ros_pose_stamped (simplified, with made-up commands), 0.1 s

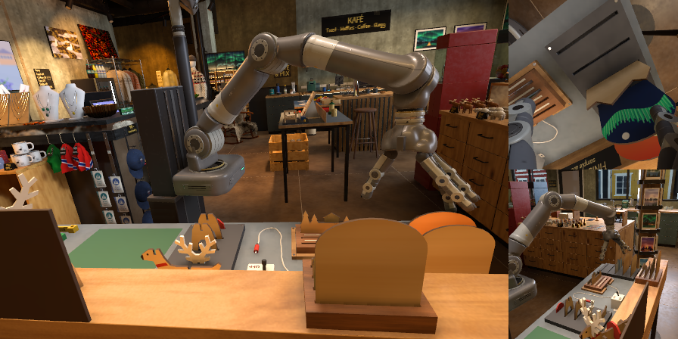R 688 -247 154, 1 -13 -99, 88 -47 7, 152, tips 0 -92 176, 30 125 157, 0 91 178, -30 123 159. Base. Camera 504 -911 454, -26 91 -32, 97 25 -8
pose: {position: {x: 0.6885, y: -0.2474, z: 0.1535}, orientation: {x: 0.855, y: 0.514, z: -0.031, w: 0.059}}
gripper: {position: 0.1523}
thumb: {thumb_x: 0.0000, thumb_y: -0.0923, thumb_z: 0.1763}
index: {index_x: 0.0303, index_y: 0.1250, index_z: 0.1566}
middle: {middle_x: 0.0000, middle_y: 0.0906, middle_z: 0.1782}
ring: {ring_x: -0.0303, ring_y: 0.1228, ring_z: 0.1588}
base: {forward: 0.0000, left: 0.0000, turn_left: 0.000}

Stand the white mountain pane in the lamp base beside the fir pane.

pose: {position: {x: 0.7190, y: -0.2606, z: 0.1314}, orientation: {x: 0.760, y: 0.649, z: -0.018, w: 0.026}}
thumb: {thumb_x: 0.0000, thumb_y: -0.0924, thumb_z: 0.1762}
index: {index_x: 0.0303, index_y: 0.1255, index_z: 0.1564}
middle: {middle_x: 0.0000, middle_y: 0.0903, middle_z: 0.1781}
ring: {ring_x: -0.0303, ring_y: 0.1250, ring_z: 0.1573}
